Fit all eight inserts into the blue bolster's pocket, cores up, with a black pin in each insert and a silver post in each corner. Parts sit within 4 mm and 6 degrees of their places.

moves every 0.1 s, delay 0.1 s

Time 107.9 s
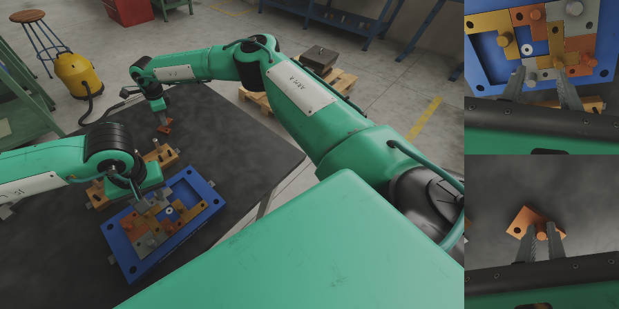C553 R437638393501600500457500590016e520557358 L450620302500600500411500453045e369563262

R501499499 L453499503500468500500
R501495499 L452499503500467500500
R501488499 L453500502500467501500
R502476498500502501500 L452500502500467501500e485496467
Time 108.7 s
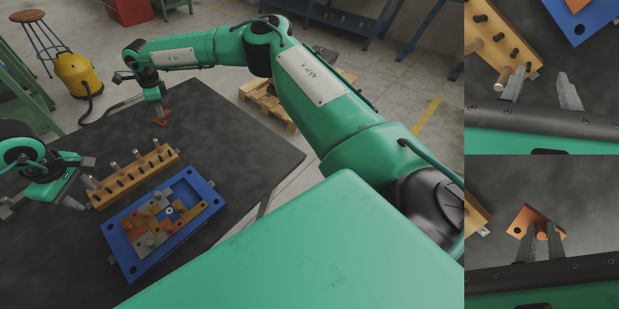C553 R439622389500600500472500596016e525549359 L407621305501600500493500400045e353562230

R516469463499530500500e520472502 L453500503500468500500
R518477458499530500500e520475501 L453500503500468500500
R519485454499530500500 L453501502500467501500
R520491453499531500500 L453502502500467501500
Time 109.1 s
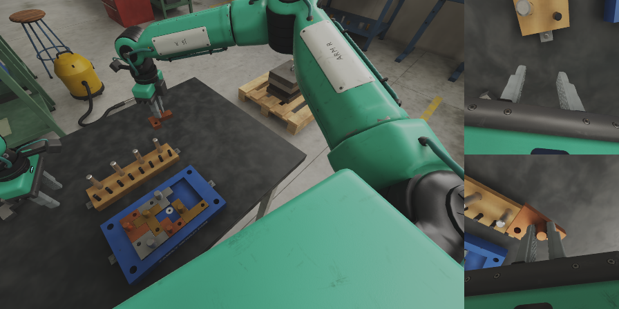C553 R445610373500600500518500598016e535536361 L385622307501600500543499410045e351562221

R520495453499531499500 L453502502501468501500
R520499452499531499500 L453502503501468501500
R520502452499530500500e508486497 L453502503500468500500
R520504452499530500500 L455503503500470500500
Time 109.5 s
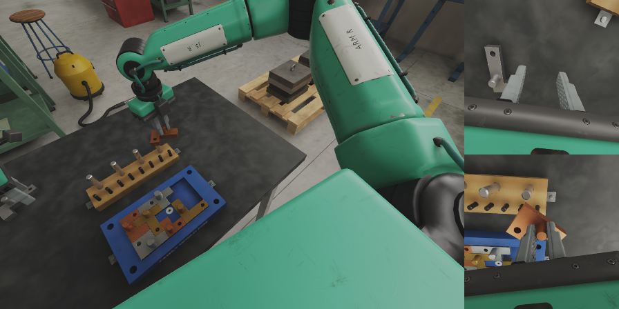C553 R454609352500600500561500579016e543528360 L364623308501600500581499442045e350563216

R520505452499531500500 L457503502500474501500e500498502
R520506452499531500500 L462504502500480501500
R520507453499531500500e495489496 L469504502501488501500
R520510455499530500500e490490496 L479506501501495501500
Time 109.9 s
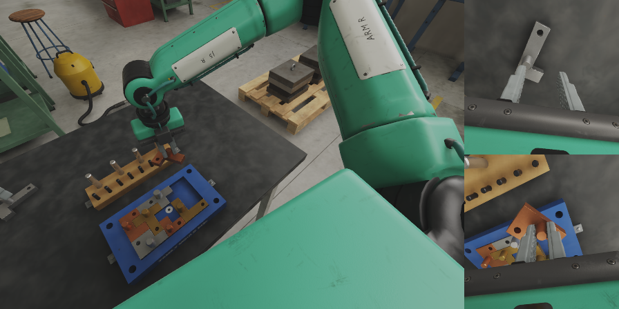C553 R462611332500600500590500543016e545522359 L345624309501600500597499475045e350562216

R519513456499528500500e487494496 L490509500
R517517462499523499500 L497508500
R512518472499515500500 L500503501
R509519481500508500500
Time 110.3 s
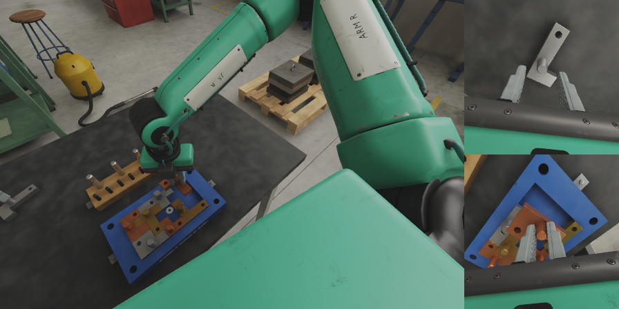C553 R469619314500600500600500506016e540519357 L340629310501600500597500477045e350563217

R505516491500504500500
R502511496
R502504499
hold
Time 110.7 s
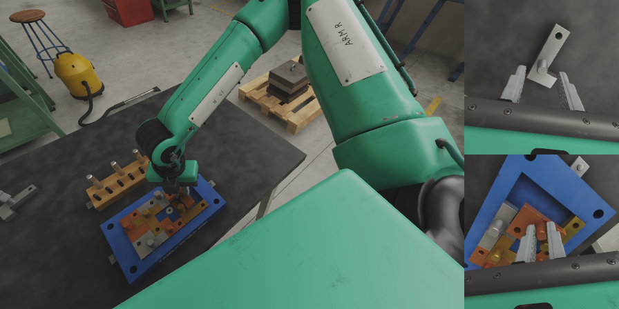C553 R471626311500600500600500500016e535523357 L340629310500600500597500477045e350563217

hold
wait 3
R501499500 L502498500
hold
R501498500 L502498500
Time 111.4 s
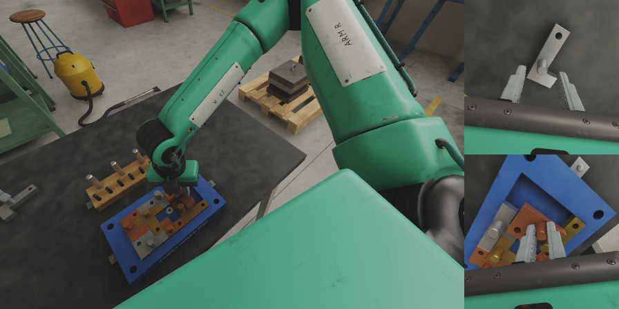C553 R471626311500600500600500500016e535523357 L340629310500600500597500477045e350563217

hold
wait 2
R502500500
R502501500
R502502500
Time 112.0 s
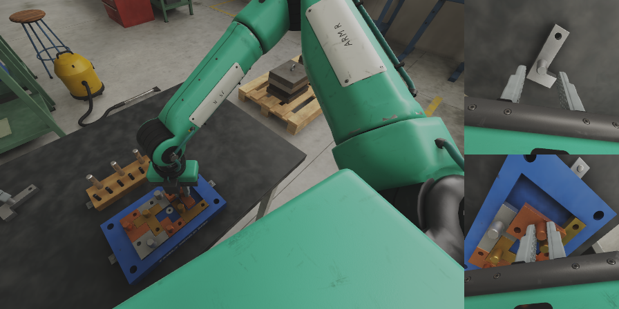C553 R471627311500600500600500500016e535523358 L341629310500600500597500477045e350563217

R501501500
R501501499
R501501499
hold
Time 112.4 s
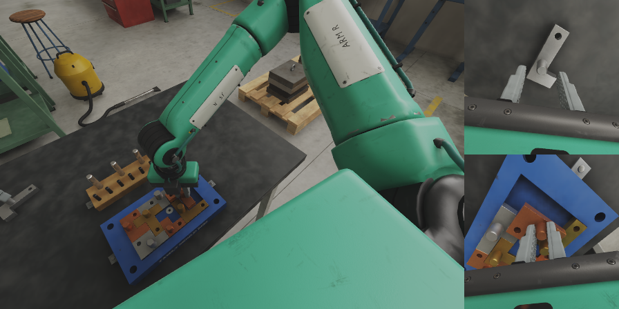C553 R471628311500600500600500501016e535524358 L341629310500600500597500477045e350563217

hold
R502499499
R502500499
hold
R501500500
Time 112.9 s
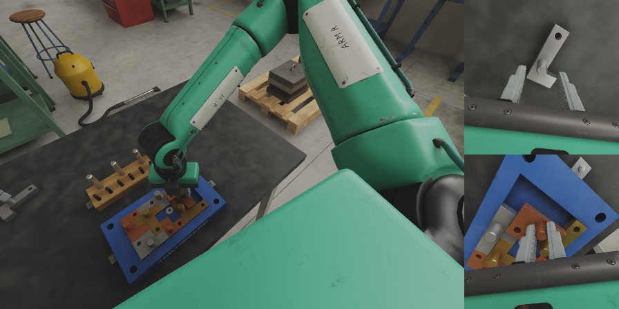C553 R471629311500600500600500501016e535525358 L341629310500600500597500477045e350563217

R501501500
R501502499
R501503499
R502503499
